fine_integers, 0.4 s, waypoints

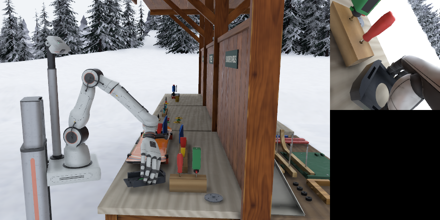R 407 -338 73, -31 -2 -95, 5 -100 0, 126, tips 22 -4 177, 30 146 178, 5 141 178, -18 141 173, -40 139 150. Base. Camera 46 -1780 677, 30 94 -17, 95 -30 0
40712,-33754,7256,30931,808,-4895,12646,2178,-439,17698,2958,14615,17759,548,14059,17779,-1791,14077,17273,-3992,13893,15008,0,0,0

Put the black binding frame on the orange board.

42673,-20908,13815,31270,-1122,-5002,11156,2197,1465,17888,2894,13478,18060,563,13460,17794,-1780,13906,17309,-3994,13917,14977,-9,8,0
